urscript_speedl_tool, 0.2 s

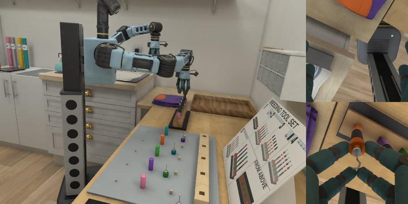R 203 320 1296, 0 100 0, 23 0 -97, 14, tips 19 -15 131, 19 15 131, -19 7 128, -19 -9 128. L 15 168 1511, 0 100 0, 21 0 -98, 112, tips 19 66 131, 19 -66 131, -19 -66 131, -19 66 131. Base. Camera 466, 2 29 96, 100 -6 0

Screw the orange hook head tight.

speedl(in_tool([-0.001, -0.003, 0.002, -0.02, -0.01, 0.14]), a=5) # right
rq_move(255) # right
set_thumb([0.000, -0.015, 0.005]) # right
set_index([0.000, 0.020, 0.005]) # right
set_middle([0.000, 0.005, 0.002]) # right
set_ring([0.000, -0.004, 0.001]) # right
speedl(in_tool([0.000, 0.000, 0.000, 0.00, 0.00, 0.00]), a=5) # left
rq_move(0) # left
set_thumb([0.000, 0.000, 0.000]) # left
set_index([0.000, 0.000, 0.000]) # left
set_middle([0.000, 0.000, 0.000]) # left
set_ring([0.000, 0.000, 0.000]) # left
set_base([0.000, 0.000, 0.00])
